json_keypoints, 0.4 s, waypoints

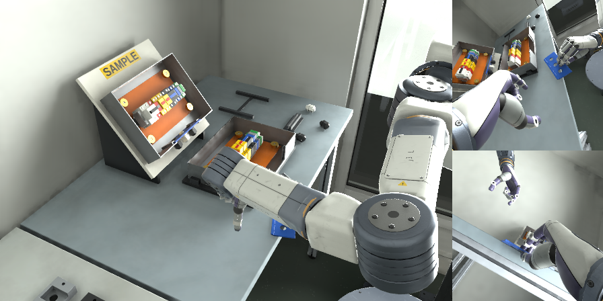R 295 242 6, 79 52 -31, 26 17 95, 0, tips 15 38 124, 23 52 126, 6 53 125, -10 40 63, -21 39 57. L 322 426 152, 1 0 -100, -57 82 0, 44, tips 15 -6 124, 15 -87 125, 6 -43 74, -10 -40 66, -21 -39 60. Base. Camera -140 972 837, 55 -60 -59, -73 -68 0
{"right": {"points": [199.3, 179.6, 42.7, 291.9, 240.8, -3.9, 297.1, 244.1, 15.1], "thumb": [14.8, 37.8, 124.0], "index": [22.6, 52.4, 125.7], "middle": [6.0, 52.7, 124.9], "ring": [-9.7, 40.2, 63.1], "little": [-21.0, 39.1, 57.1]}, "left": {"points": [321.1, 426.0, 272.0, 303.9, 452.8, 151.9, 340.4, 400.1, 152.1], "thumb": [15.4, -6.3, 124.3], "index": [14.8, -87.4, 125.2], "middle": [6.1, -43.4, 74.0], "ring": [-9.9, -40.1, 66.0], "little": [-21.5, -39.0, 59.6]}, "base": [0.0, 0.0, 0.000]}

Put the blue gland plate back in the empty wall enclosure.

{"right": {"points": [199.6, 179.4, 46.1, 292.2, 240.4, -0.9, 297.5, 243.8, 18.1], "thumb": [17.1, 58.0, 115.7], "index": [21.2, 40.5, 120.8], "middle": [5.0, 43.7, 119.9], "ring": [-9.6, 40.2, 58.3], "little": [-20.7, 39.7, 53.5]}, "left": {"points": [322.7, 426.0, 272.0, 304.4, 452.2, 152.0, 340.7, 399.4, 152.0], "thumb": [15.2, -6.1, 124.3], "index": [15.1, -86.2, 125.3], "middle": [6.1, -43.7, 73.9], "ring": [-9.9, -40.1, 65.7], "little": [-21.1, -39.1, 59.1]}, "base": [0.0, -0.1, 0.000]}
